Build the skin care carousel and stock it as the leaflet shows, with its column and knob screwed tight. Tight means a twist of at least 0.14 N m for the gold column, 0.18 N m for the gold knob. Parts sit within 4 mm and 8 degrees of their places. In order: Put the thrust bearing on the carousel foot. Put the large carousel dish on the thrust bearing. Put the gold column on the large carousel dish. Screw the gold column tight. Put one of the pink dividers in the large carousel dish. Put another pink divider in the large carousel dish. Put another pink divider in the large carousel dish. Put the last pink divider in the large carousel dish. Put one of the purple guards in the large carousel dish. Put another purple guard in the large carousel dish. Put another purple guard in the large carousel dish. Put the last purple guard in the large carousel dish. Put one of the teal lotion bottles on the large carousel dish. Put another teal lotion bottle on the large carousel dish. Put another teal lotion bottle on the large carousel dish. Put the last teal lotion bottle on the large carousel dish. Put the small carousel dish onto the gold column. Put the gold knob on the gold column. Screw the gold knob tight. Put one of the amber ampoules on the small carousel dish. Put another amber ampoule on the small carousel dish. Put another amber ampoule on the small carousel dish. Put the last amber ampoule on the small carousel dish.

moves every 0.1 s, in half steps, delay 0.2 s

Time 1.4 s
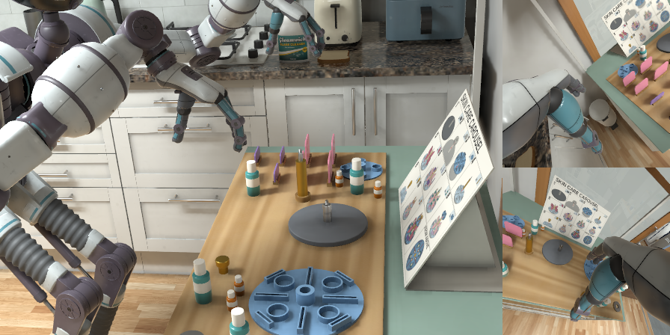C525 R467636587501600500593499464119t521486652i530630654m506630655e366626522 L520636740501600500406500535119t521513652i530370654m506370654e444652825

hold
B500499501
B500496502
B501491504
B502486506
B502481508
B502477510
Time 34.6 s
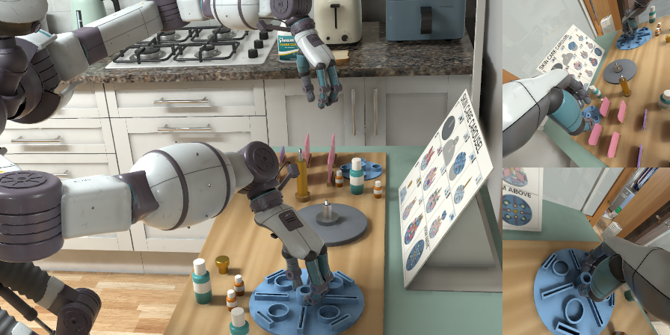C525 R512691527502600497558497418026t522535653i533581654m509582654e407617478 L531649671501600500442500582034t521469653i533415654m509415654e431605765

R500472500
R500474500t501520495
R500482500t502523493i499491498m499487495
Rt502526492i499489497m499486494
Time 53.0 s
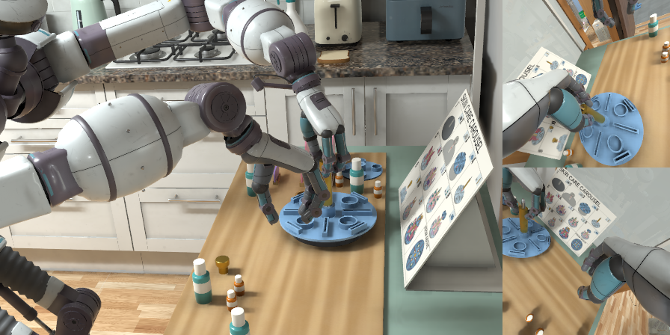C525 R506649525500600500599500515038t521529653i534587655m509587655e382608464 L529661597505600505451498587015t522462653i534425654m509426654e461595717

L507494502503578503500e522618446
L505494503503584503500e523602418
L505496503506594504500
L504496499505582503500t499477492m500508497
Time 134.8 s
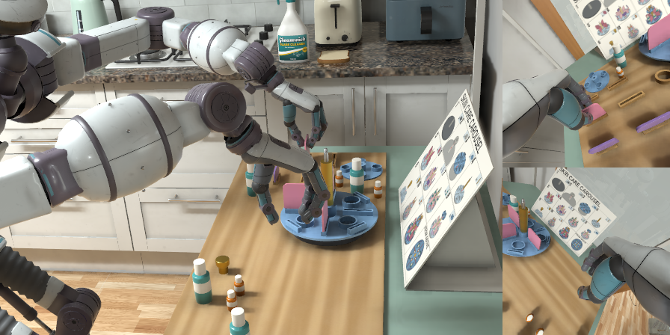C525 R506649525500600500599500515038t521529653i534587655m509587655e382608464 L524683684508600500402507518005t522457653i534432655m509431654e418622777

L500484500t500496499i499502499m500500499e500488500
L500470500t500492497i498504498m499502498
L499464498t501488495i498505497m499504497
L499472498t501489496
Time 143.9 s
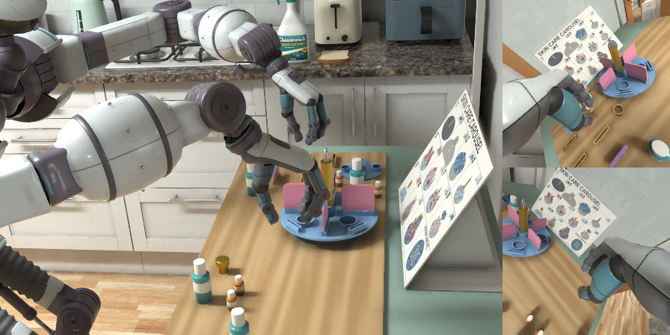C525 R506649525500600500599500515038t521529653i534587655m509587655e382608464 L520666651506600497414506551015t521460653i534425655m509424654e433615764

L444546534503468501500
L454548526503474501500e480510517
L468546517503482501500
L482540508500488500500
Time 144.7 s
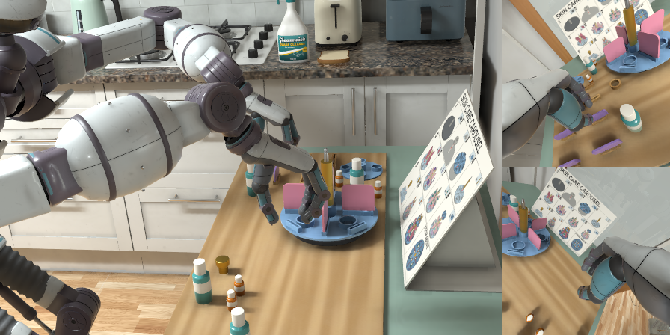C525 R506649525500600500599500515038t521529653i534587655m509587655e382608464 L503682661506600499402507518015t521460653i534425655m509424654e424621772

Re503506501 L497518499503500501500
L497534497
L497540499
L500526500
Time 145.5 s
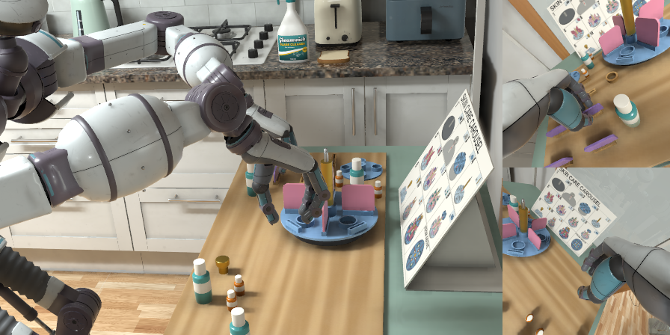C525 R506649525500600500599500515038t521529653i534587655m509587655e382608464 L502690661506600500402506518015t521460653i534425655m509424654e425625772

Lt500497500i500503500m500503500
Lt500495500i500505500m500505500
Li500505500
Lt500496500i500505500m500505500
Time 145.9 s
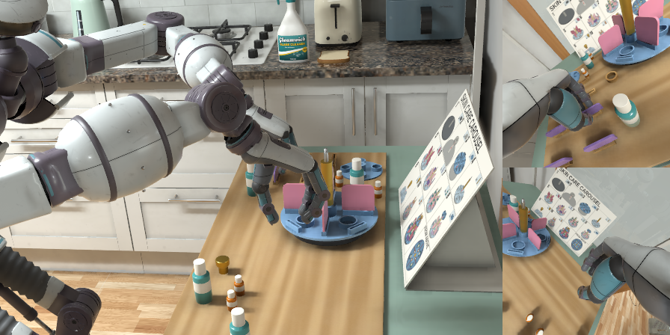C525 R506649525500600500599500515038t521529653i534587655m509587655e382608464 L502690661506600501402506518012t521458653i534426655m509426654e425625771

Lt500496500i500505500m500505500
Lt500496500i500505500m500505500
Lt500500499i499503500m500502500
Lt500496498i499502499m499501499
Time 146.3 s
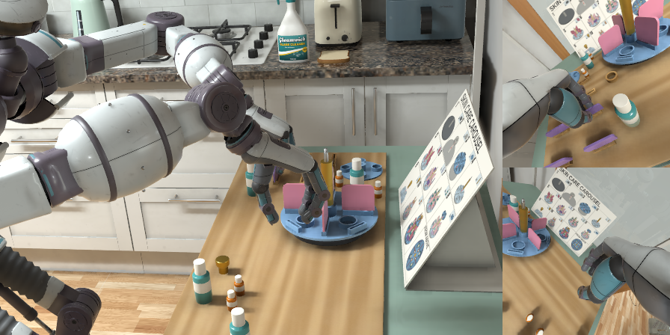C525 R506649525500600500599500515038t521529653i534587655m509587655e382608464 L502690661506600501402506518002t522454653i534432655m509432655e425625771

Lt501491497i499503498m499503498
Lt501487496i499504497m499504497
L500490500i499505498m500504498
L500474500
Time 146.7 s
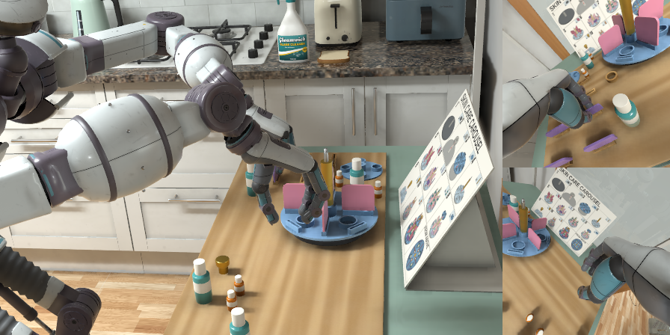C525 R506649525500600500599500515038t521529653i534587655m509587655e382608464 L502690661506600501402506518000t521453653i534433655m509433654e425625771

L500466500t501490497
L500468500
L500478500
L500490500
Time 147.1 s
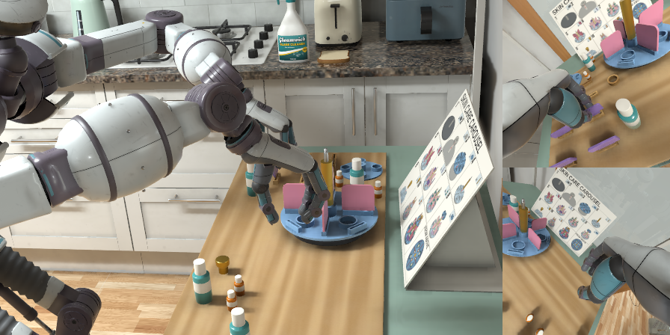C525 R506649525500600500599500515038t521529653i534587655m509587655e382608464 L502685661506600501402506518000t521452653i534433654m509432654e425624772

hold
L500500500
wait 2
L503482491500504500500
L506462479500510500500e509480495
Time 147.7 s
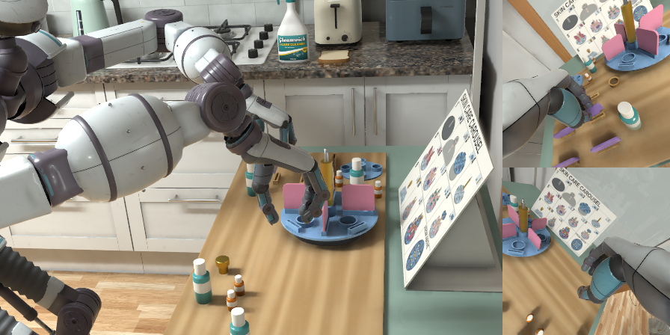C525 R506649525500600500599500515038t521529653i534587655m509587655e382608464 L502683661506600501402506518000t521452653i534433655m509432654e425623772

L512454460500520500500e520476485
L520456445500530500500e531480473
L523466435500534500500e536490469
L524472433497536499500e537488465
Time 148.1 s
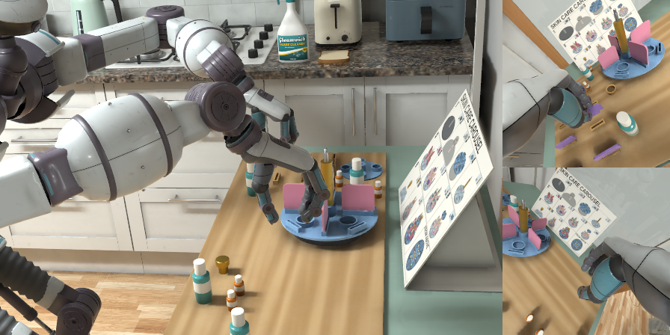C525 R506649525500600500599500515038t521529653i534587655m509587655e382608464 L504676655506600500404506528000t521452653i534433655m509432654e427620770

L522480434497536499500
L522482434497536499500
L522488434498536501500
L524494433498536501500
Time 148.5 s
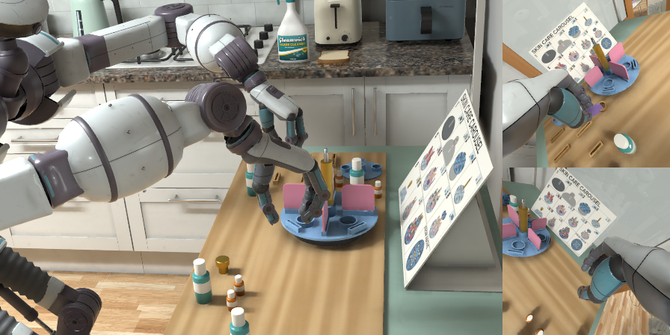C525 R506649525500600500599500515038t521529653i534587655m509587655e382609464 L509670641506600499415506552000t521452653i534433655m509432654e435618763

L524500433497536499500e536500456
L523508435497534499500e535502454
L521516442497530499500e532508458
L516528454500526500500
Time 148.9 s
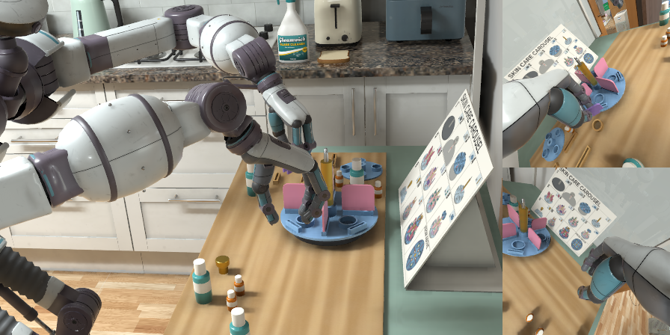C525 R506649525500600500599500515038t521529653i534587655m509587655e382609464 L514669627506600497431506572000t521452653i534433655m509432654e443618754

L511528471500516500500
L506526485498508501500
L501516497
L500506500
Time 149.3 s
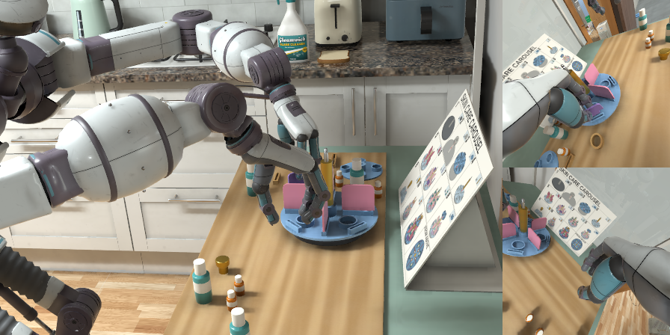C525 R507649525500600500599500515038t521529653i534587655m509587655e382608464 L517674619505600497443505582000t521452653i534433655m509432654e449620745

hold
hold
L500500500
hold
hold
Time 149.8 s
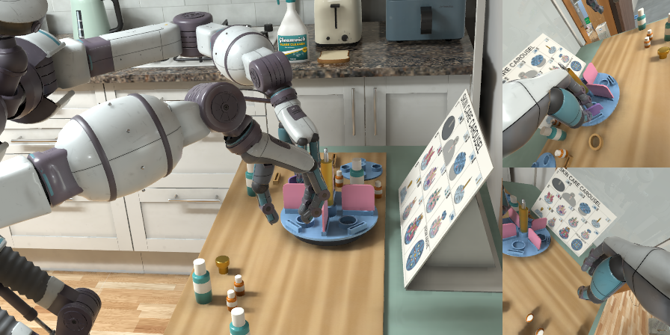C525 R506649525500600500599500515038t521529653i534587655m509587655e382608464 L517676618505600496444506583000t521452653i534433655m509432654e450621745

L501502502
L503506501502498499500
L503508501
L502508499
L502508499501498502500
L502508499
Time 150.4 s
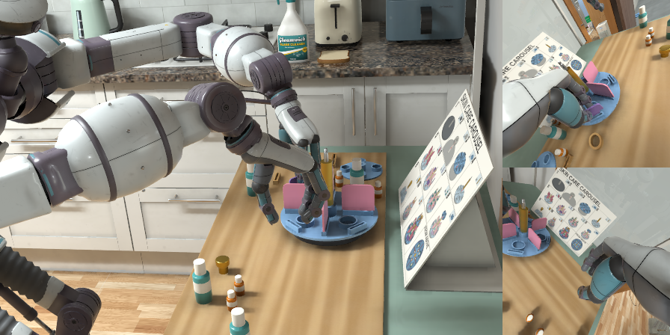C525 R506649525500600500599500515038t521529653i534587655m509587655e382608464 L517676619505600497443506582000t521452653i534433655m509432654e450621745

L500510500
L500510500
L500510500
L500508500
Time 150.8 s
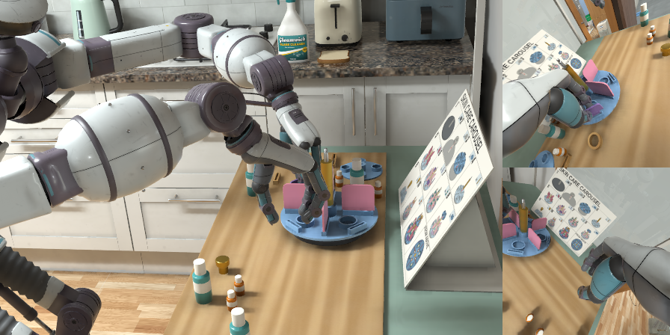C525 R506649525500600500599500515038t521529653i534587655m509587655e382608464 L517678619504600497442505582000t521452653i534433655m509432654e450622745

L500510500
L500510500
L501510502
L500508500
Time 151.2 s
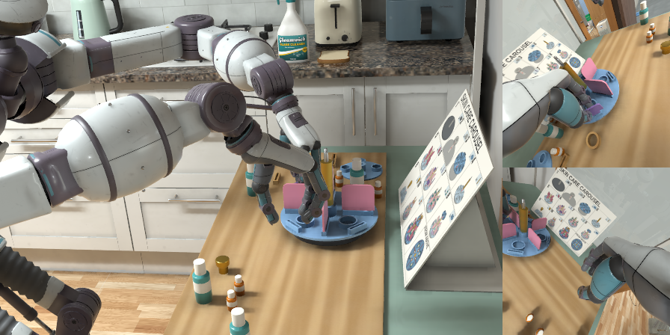C525 R506649525500600500599500515038t521529653i534587655m509587655e382608464 L517681619504600497442505582000t521452653i534433655m509432654e450623745

hold
L500502500
hold
hold
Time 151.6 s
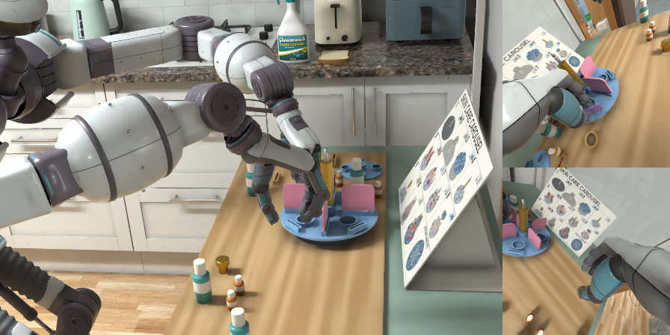C525 R506649525500600500599500515038t521529653i534587655m509587655e382608464 L517682619504600497442505582000t521452653i534433655m509432654e450624744

Lt500495499i499503499m500503499
Lt500501500i500501500m500501500
Li500499500m500499500
Li500499500
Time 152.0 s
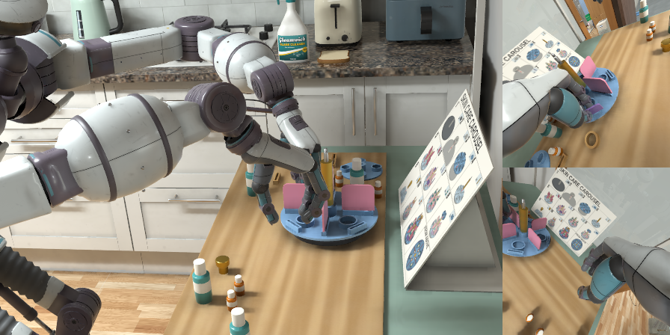C525 R506649525500600500599500515038t521529653i534587655m509587655e382608464 L517682619504600497442505582000t521453653i534433655m509432654e450624745

Lt500500499i500498500m500498500
Lt500501500m500498500
Lt500505500i500495500m500494500
Lt500506501i500494500
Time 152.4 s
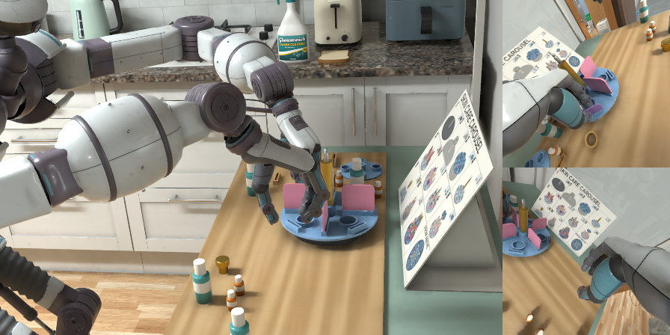C525 R506649525500600500599500515038t521529653i534587655m509587655e382608464 L517682619504600497442505582003t521454652i534431655m509430654e450624745

Lt500504500
Lt500502500
L499488503e499486503
L496466506500498500500
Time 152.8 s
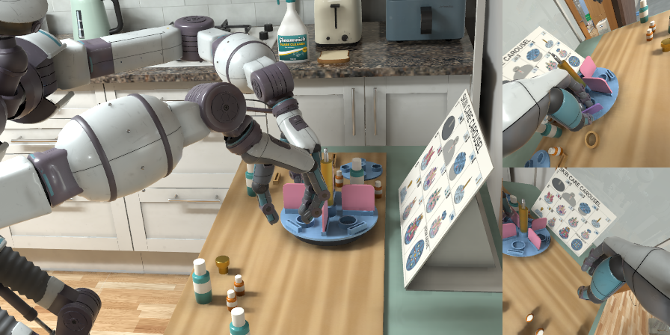C525 R506649525500600500599500515038t521529653i534587655m509587655e382608464 L517682619504600497442505582014t521459653i534425655m509425654e450624745

L487448517499490498500
L474448536500482500500
L462456557500474500500
L451468573500466500500
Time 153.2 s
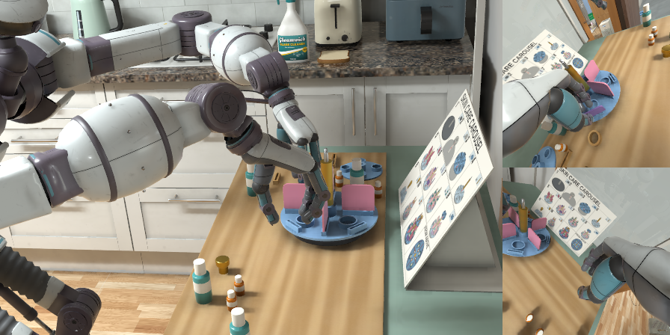C525 R507649525500600500599500515038t521529653i534587655m509587655e382608464 L516676620505600497440505580014t521460653i534425655m509425654e449621746

L443484582500462500500e441484568
L443494582502460499500
L443504582503460501500
L443514582501460502500
